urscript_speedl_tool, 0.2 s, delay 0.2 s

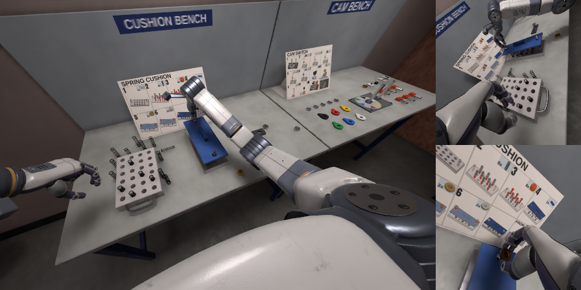R -123 464 593, 0 100 0, -17 0 99, 22, tips 16 28 124, 24 65 126, 6 65 124, -10 43 56, -22 42 51. L -371 394 175, 0 100 -1, -36 0 -93, 25, tips 15 -27 124, 24 -67 125, 6 -67 126, -10 -40 66, -21 -39 59. Base. Camera 587, 0 76 65, 100 0 0

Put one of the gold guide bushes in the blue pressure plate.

speedl(in_tool([0.000, 0.000, 0.025, 0.00, 0.00, 0.00]), a=5) # right
rq_move(235) # right
set_thumb([0.000, 0.000, 0.000]) # right
set_index([-0.003, -0.007, -0.004]) # right
set_middle([0.000, 0.000, 0.000]) # right
set_ring([0.000, 0.000, 0.000]) # right
set_little([0.000, 0.000, 0.000]) # right
speedl(in_tool([0.000, 0.000, 0.000, 0.00, 0.00, 0.00]), a=5) # left
rq_move(187) # left
set_thumb([0.000, 0.000, 0.000]) # left
set_index([0.000, 0.000, 0.000]) # left
set_middle([0.000, 0.000, 0.000]) # left
set_ring([0.000, 0.000, 0.000]) # left
set_little([0.000, 0.000, 0.000]) # left
set_base([0.000, 0.000, 0.00])
